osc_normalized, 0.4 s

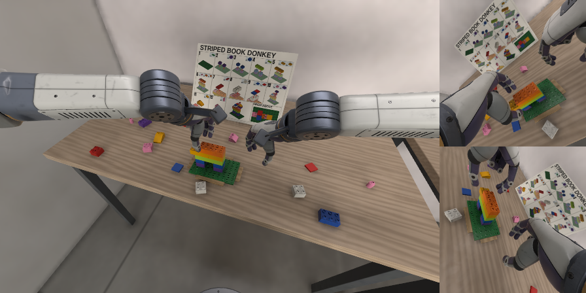R 469 -129 864, 0 0 -100, 91 41 0, 48, tips 14 15 124, 23 78 125, 6 78 125, -10 40 66, -21 39 60. L 502 32 893, 1 -2 -100, -92 39 -1, 49, tips 15 -15 124, 24 -78 125, 6 -78 125, -10 -42 61, -22 -40 55. Base. Head -2 46. Camera 130 -5 1245, 70 -2 -71, -3 -100 0

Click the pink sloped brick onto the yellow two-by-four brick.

[0.605, 0.170, -0.045, -0.002, -0.002, -0.681, -0.01, 0.000, 0.000, 0.000, 0.000, 0.000, 0.000, 0.000, 0.000, 0.000, 0.000, 0.000, 0.000, 0.000, 0.000, 0.000, -0.016, 0.708, -0.066, 0.018, 0.013, -0.066, 0.00, 0.000, 0.000, 0.000, 0.000, 0.000, 0.000, 0.000, 0.000, 0.000, 0.001, 0.013, 0.024, 0.001, 0.003, 0.011, 0.000, 0.000, 0.000, 0.000, 0.000]
